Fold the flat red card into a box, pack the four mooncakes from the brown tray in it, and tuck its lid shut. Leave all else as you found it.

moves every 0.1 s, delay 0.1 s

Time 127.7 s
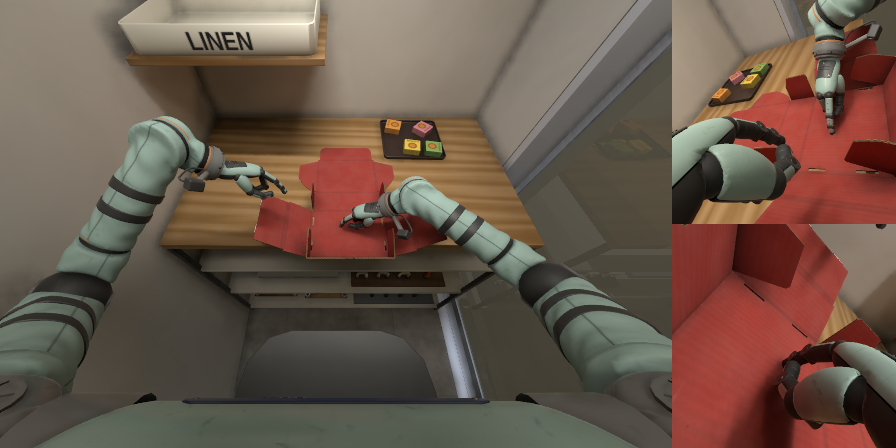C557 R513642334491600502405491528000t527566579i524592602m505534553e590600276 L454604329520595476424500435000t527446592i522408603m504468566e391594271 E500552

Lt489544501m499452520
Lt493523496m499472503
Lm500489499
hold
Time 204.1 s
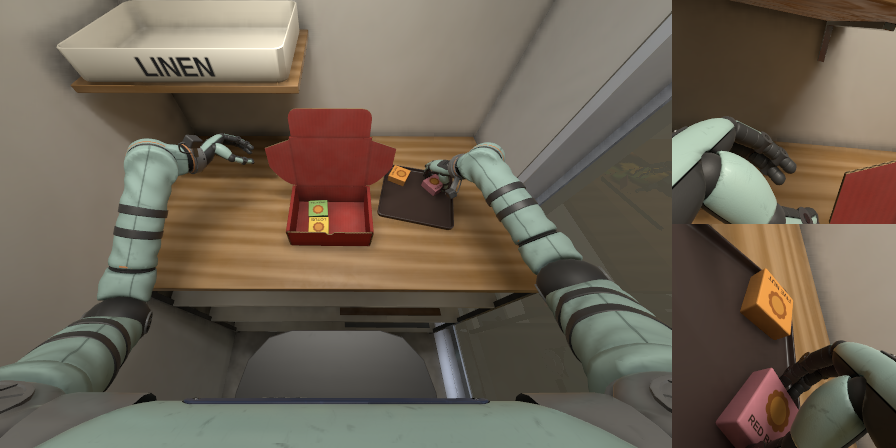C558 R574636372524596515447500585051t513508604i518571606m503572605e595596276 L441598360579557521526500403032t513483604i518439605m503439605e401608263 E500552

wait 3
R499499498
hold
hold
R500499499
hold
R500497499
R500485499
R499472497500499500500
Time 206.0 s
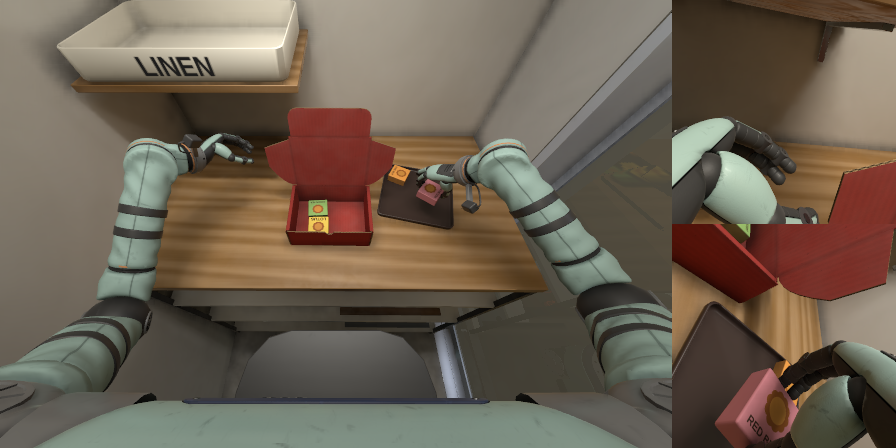C558 R558618348518596523422500562051t513508604i518571606m503572605e605594266 L441598360579557521525500403032t513483604i518439605m503439605e401608263 E500552

R453489474499483501500e490503510
R454490478499483501500e485504514
R452494492500483500500
R449497506500483500500
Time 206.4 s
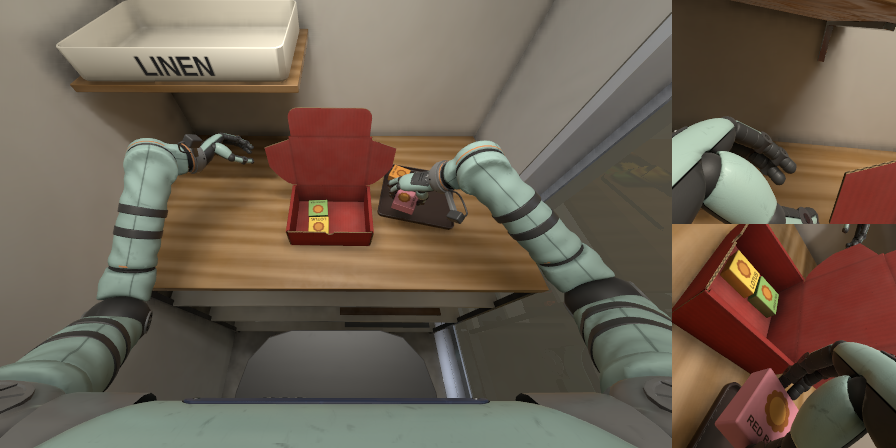C558 R538614338512596526408500540051t513508604i518571606m503572605e602595269 L441598360579557521526500403032t513483604i518439605m503439605e401608263 E500552

R449498512500483501500
R449499514500483501500
R450501514500483500500e457498527
R454503513500484500500
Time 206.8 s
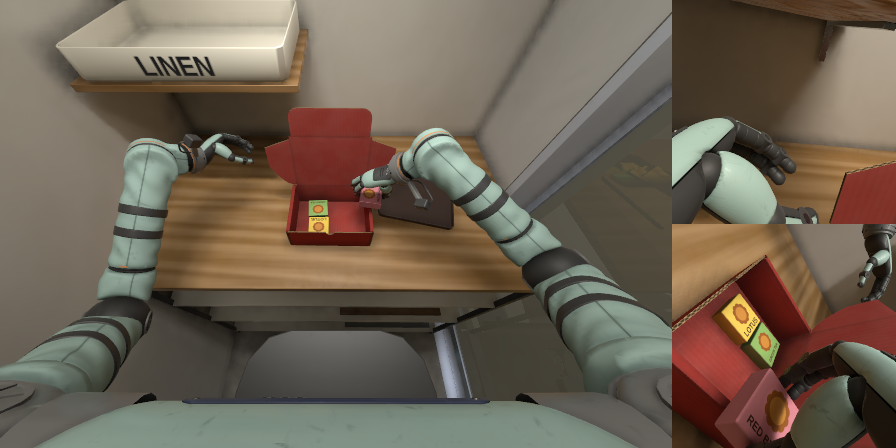C558 R516614342505596527401501515051t513508604i518571606m503572605e588594282 L441598360579557521526500403032t513483604i518439605m503439605e401608263 E500552

R472502507500490501500
R491500501
hold
hold
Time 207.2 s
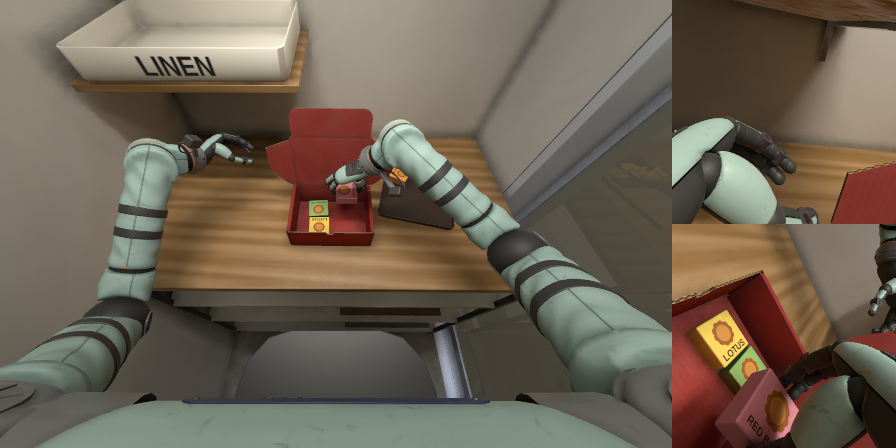C558 R503616346501596527400501500051t513508604i518571606m503572605e577593289 L442598360579557521526500403032t513483604i518439605m503439605e402608263 E500552

R501498499501500500500
hold
R500508500
R501525500
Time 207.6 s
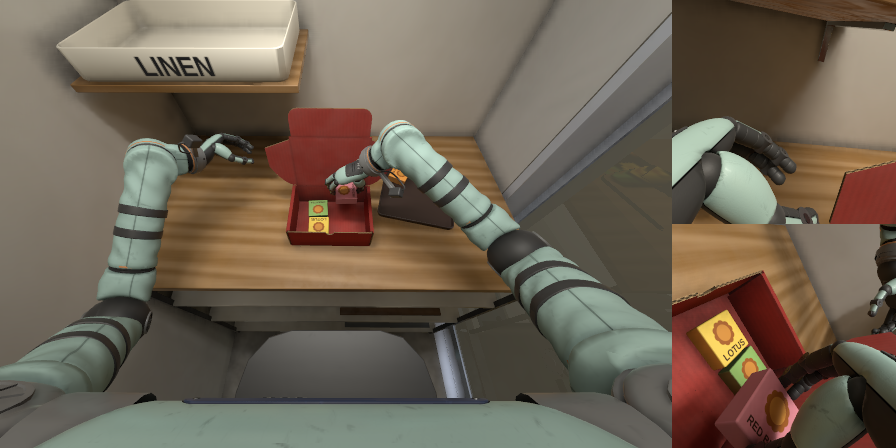C558 R503616346500596528400500500051t513508604i518571606m503572605e576593289 L441598360579557521526500403032t513483604i518439605m503439605e401608263 E500552

R502534499
R501535499
R501529499
R501520498
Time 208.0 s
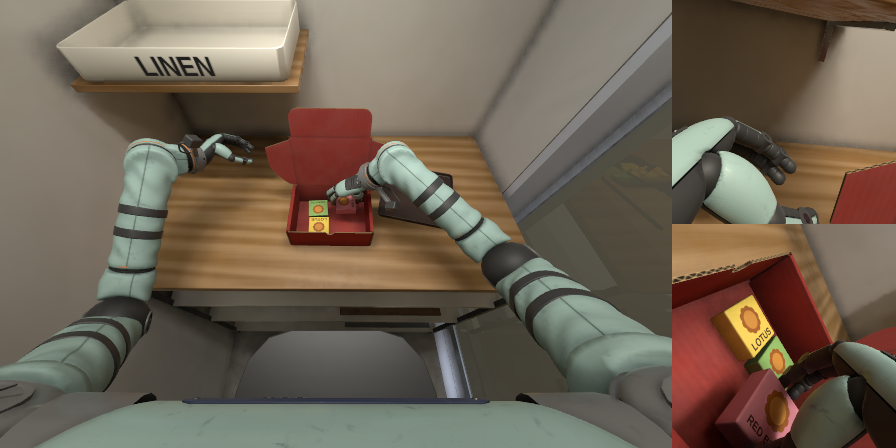C558 R503630347500596528400500500051t513508604i518571606m503572605e574599284 L441598360579557521526500403032t513483604i518439605m503439605e401608263 E500552

R500512498
R500504499
Rt500506500i499496500m500498500
Rt500501500i500501500m500501500
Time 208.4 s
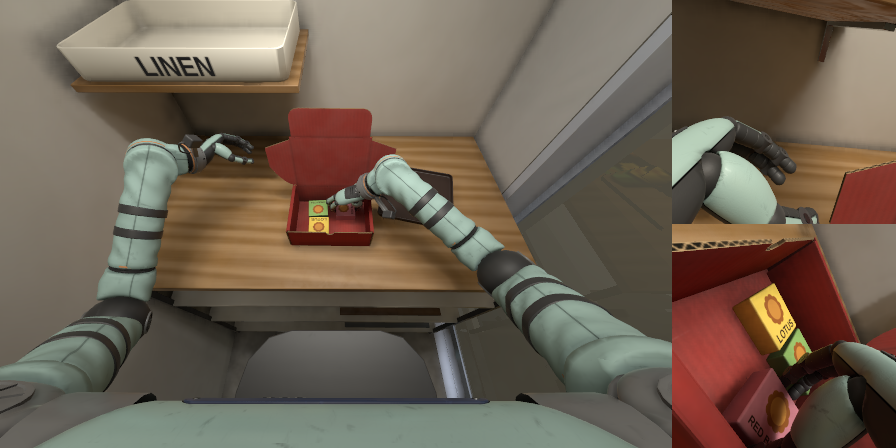C558 R503636347500596528400500500051t513507604i518571606m503571605e574601283 L441598360579557521526500403032t513483604i518439605m503439605e401608263 E500552

Rt500499500
Rt500499500i501502500m500502500
Rt500498500i500502500m500503500
Rt500498500i500503500m500503500
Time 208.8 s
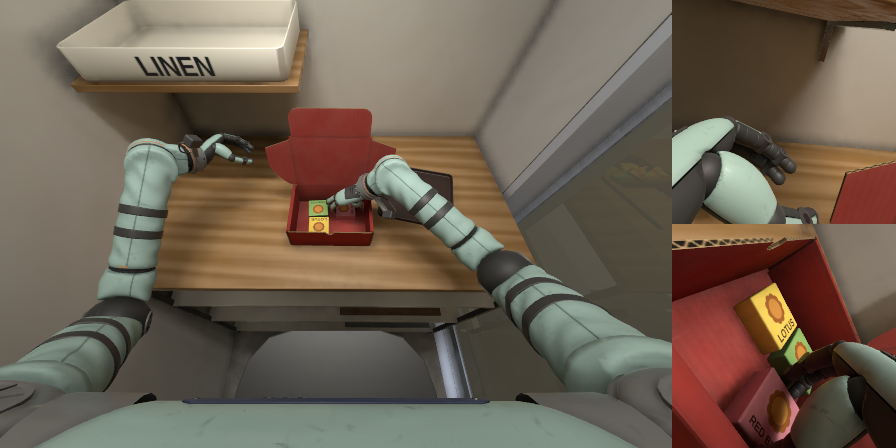C558 R503636346500596528400500500055t513505604i518573606m503573605e573601283 L441598360579557521526500403032t513483604i518439605m503439605e401608263 E500552

Rt500493500i500506500m500505500
Rt500495500i500505500
Rm500503500
hold
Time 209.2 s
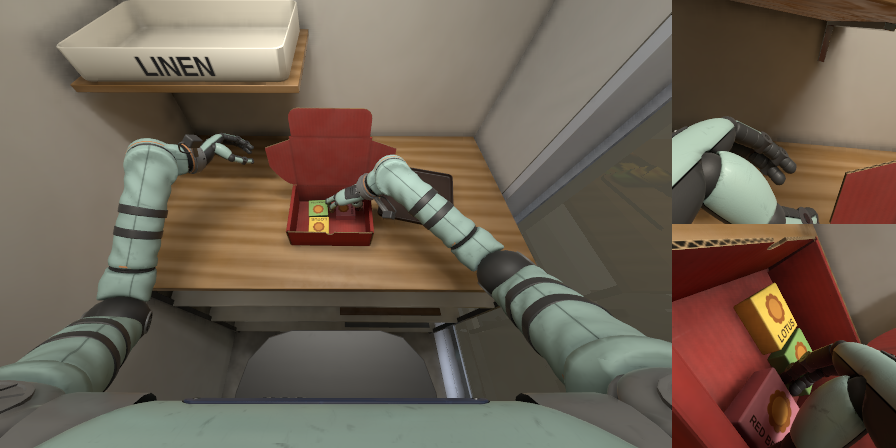C558 R503636346500596528400500500066t513500604i518578606m503578605e574601283 L441598360579557521526500403032t513483604i518439605m503439605e401608263 E500552

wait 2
R501475497
R502453495e508486511
R511451493
R524459490499502500500t500499500i500501499m500501500
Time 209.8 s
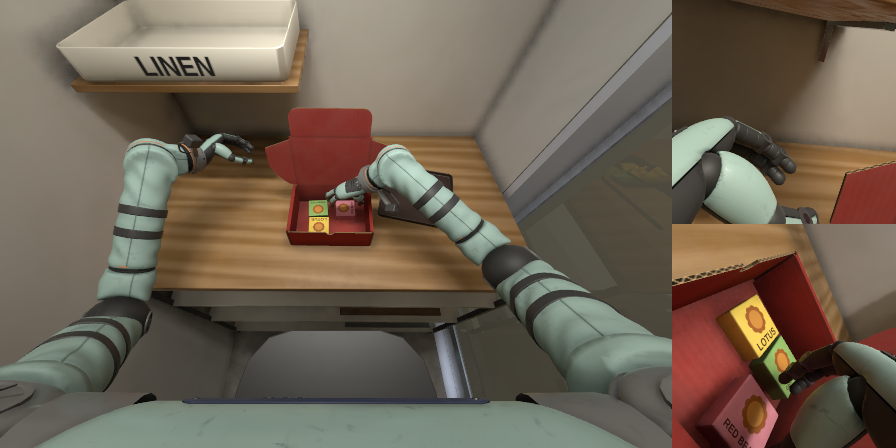C558 R503626345501596528400501500067t513500604i518579606m503579605e576598285 L441598360579557521525500403032t513483604i518439605m503439605e401608263 E500552

R538474488499505500500
R549489487500507500500t500499500i500501500m500501500
R553496487500509500500e538501473
R553497488499509501500t500499500i500501500m500501500e534500471
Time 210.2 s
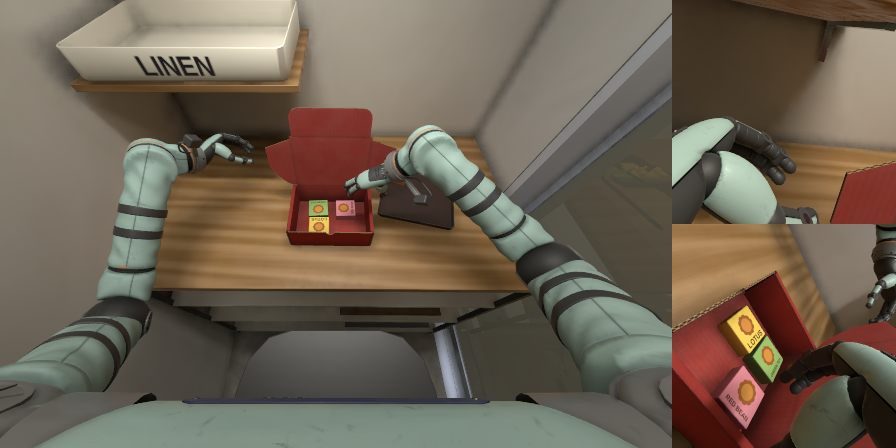C558 R518615341503596528400501507068t513499604i518579605m503579605e590594281 L441598360579557521525500403032t513483604i518439605m503439605e401608263 E500552

R549500497499509500500
R544503510500509499500i500501500m500501500
R537506525500509500500
R532508537500510500500t500499500i499501500m500501500
